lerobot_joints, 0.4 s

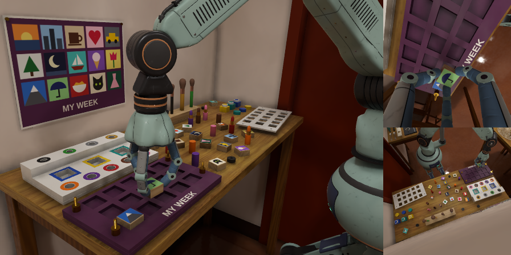R joints -43 33 88 -9 51 -117, 391 376 76, 1 1 -100, -97 26 -1, 35, tips 0 -23 146, 24 13 147, -24 13 147. Torso joints 192. Base. Camera 116 808 370, 38 -86 -33, -91 -42 4
{"j1.pos": -42.6, "j2.pos": 33.2, "j3.pos": 87.8, "j4.pos": -9.3, "j5.pos": 51.0, "j6.pos": -117.1, "grip.pos": 25, "thumb_x.pos": 0.0, "thumb_y.pos": -23.0, "thumb_z.pos": 146.2, "index_x.pos": 23.9, "index_y.pos": 12.7, "index_z.pos": 146.7, "middle_x.pos": -23.9, "middle_y.pos": 12.7, "middle_z.pos": 146.7, "t1.pos": 192.3, "forward.pos": 0.0, "left.pos": 0.0, "turn_left.pos": 0.0}

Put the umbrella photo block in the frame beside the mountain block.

{"j1.pos": -43.0, "j2.pos": 36.0, "j3.pos": 87.6, "j4.pos": -9.7, "j5.pos": 48.3, "j6.pos": -120.8, "grip.pos": 14, "thumb_x.pos": 0.0, "thumb_y.pos": -19.6, "thumb_z.pos": 145.0, "index_x.pos": 15.7, "index_y.pos": 9.6, "index_z.pos": 143.9, "middle_x.pos": -15.7, "middle_y.pos": 9.6, "middle_z.pos": 143.9, "t1.pos": 192.3, "forward.pos": 0.0, "left.pos": 0.0, "turn_left.pos": 0.0}
